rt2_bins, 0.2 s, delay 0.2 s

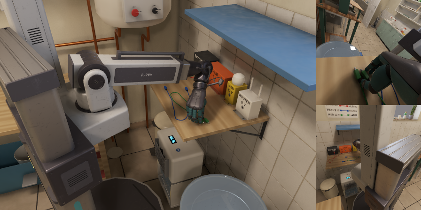R 439 -204 17, 4 -13 -99, -91 -41 1, 25, tips 15 27 122, 21 67 123, 4 68 123, -13 68 120, -27 70 108. Base. Camera -253 -761 722, 51 64 -58, 77 -63 -2

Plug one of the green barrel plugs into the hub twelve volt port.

0 128 128 128 128 128 128 186 128 128 128 128 128 128 128 128 128 128 128 128 128 128 128 128 128 128
